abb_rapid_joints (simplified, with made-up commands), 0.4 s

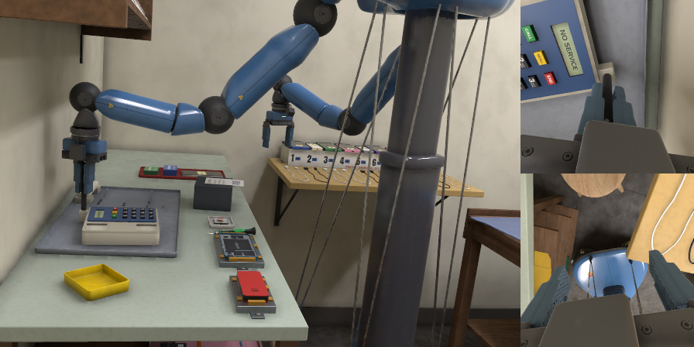R joints -17 28 86 0 -114 17, 567 -66 136, 0 0 -100, 0 -100 0, 94. L joints 70 36 65 0 -101 65, 268 743 93, 0 0 -100, 70 72 0, 12. Torso joints 751. Base. Camera -1039 1138 441, 80 -57 -21, -56 -82 8
T_ROB_R: MoveAbsJ [-17.1,28.3,85.7,0.0,-114.1,17.1], v10, fine, tool0;
T_ROB_R: g_MoveTo 94.0;
T_ROB_L: MoveAbsJ [70.4,35.7,65.3,0.0,-100.9,65.5], v10, fine, tool0;
T_ROB_L: g_MoveTo 12.4;
Set_torso [751.4];
Set_base [0.0,0.0,0.0];

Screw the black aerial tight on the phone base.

T_ROB_R: MoveAbsJ [-17.2,28.4,85.6,0.0,-114.0,17.1], v10, fine, tool0;
T_ROB_L: MoveAbsJ [70.5,35.7,65.0,0.1,-100.7,15.7], v10, fine, tool0;
T_ROB_L: g_MoveTo 9.7;
